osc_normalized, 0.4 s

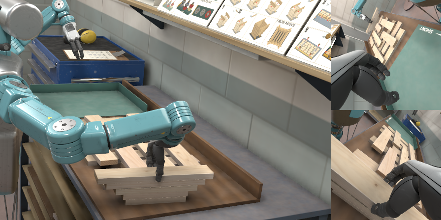R 448 -491 97, 0 0 -100, 14 99 0, 52, tips 15 13 125, 21 80 125, 4 80 125. L 478 444 215, 34 0 -94, 0 100 0, 40, tips 15 -19 124, 21 -74 125, 4 -75 125. Base. Camera -123 -1660 696, 42 85 -31, 90 -42 10

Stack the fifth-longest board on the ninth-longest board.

[0.001, 0.005, -0.007, 0.000, 0.000, 0.000, -0.22, -0.017, -0.215, 0.047, 0.006, 0.150, 0.025, -0.002, 0.098, 0.019, 0.000, 0.000, 0.000, 0.000, 0.000, 0.000, 0.16, 0.000, 0.000, 0.000, 0.000, 0.000, 0.000, 0.000, 0.000, 0.000, 0.000, 0.000, 0.000]
